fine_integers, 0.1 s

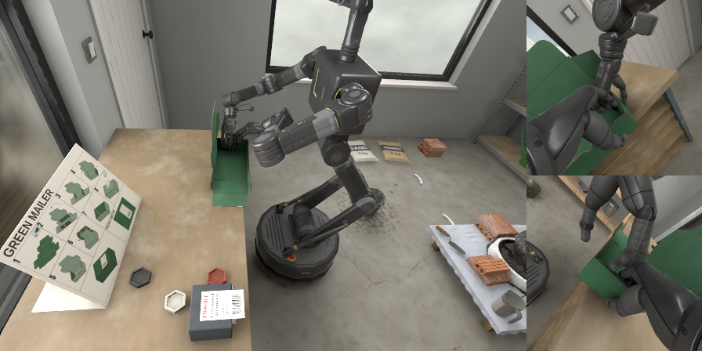R 422 -86 830, 8 13 -99, -5 99 12, 11, tips 14 34 124, 21 60 126, 4 60 126, -12 60 122, -27 63 109. L 342 -60 878, 23 -9 -97, -92 29 -25, 57, tips 15 -11 124, 22 -83 126, 4 -83 125, -12 -84 122, -27 -87 109. Base. Camera 448 1030 1624, -13 -74 -66, -99 10 9
42219,-8571,82978,-655,30529,1937,1108,1438,3401,12434,2092,6031,12554,411,5987,12563,-1234,6047,12150,-2712,6312,10906,34236,-6015,87837,-17670,24109,-3208,5723,1522,-1061,12403,2181,-8281,12589,444,-8287,12478,-1245,-8422,12176,-2743,-8746,10948,0,0,0

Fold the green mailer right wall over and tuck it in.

42364,-8624,82856,-688,30501,1907,376,1487,3844,12432,2134,5814,12573,411,5620,12552,-1233,5599,12144,-2710,5873,10905,34693,-5537,89381,-17136,24752,-2586,8791,1522,669,12404,1873,-9422,12699,345,-10869,12335,-1245,-10050,12176,-2739,-9880,10528,4,7,5
